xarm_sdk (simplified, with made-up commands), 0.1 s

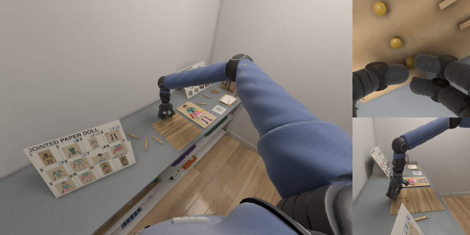R 895 -109 15, 17 -2 -98, 8 100 -1, 3, tips 0 -14 159, 15 13 161, -15 9 159. Base. Camera 139 -23 738, 70 -16 -69, -22 -97 0
arm.set_servo_cartesian([895.5, -108.8, 15.4, -179.7, 10.1, 175.2])
arm.set_gripper_position(16)
arm.move_thumb(0.0, -14.3, 158.8)
arm.move_index(15.2, 12.7, 160.8)
arm.move_middle(-15.2, 9.4, 159.1)
base.move(0.0, 0.0, 0.0)

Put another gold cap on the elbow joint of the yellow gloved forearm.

arm.set_servo_cartesian([902.5, -136.6, 31.0, -179.7, 10.0, 175.2])
arm.set_gripper_position(3)
arm.move_thumb(0.0, -11.7, 157.5)
arm.move_index(15.2, 8.6, 159.1)
arm.move_middle(-15.2, 9.6, 159.1)
